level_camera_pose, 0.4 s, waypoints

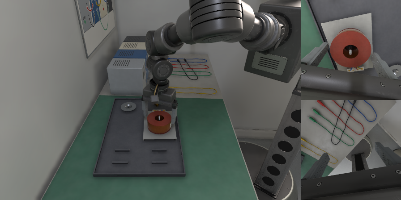R 277 291 1166, 0 100 0, 69 0 73, 110. L 21 497 623, 0 100 0, -91 0 42, 104. Base. Camera 565, -1 56 83, 100 3 0
R569573541500600500569500573110 L505624406500600500409500542104 B500500500

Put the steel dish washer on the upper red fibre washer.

L497618414500600500409500542080
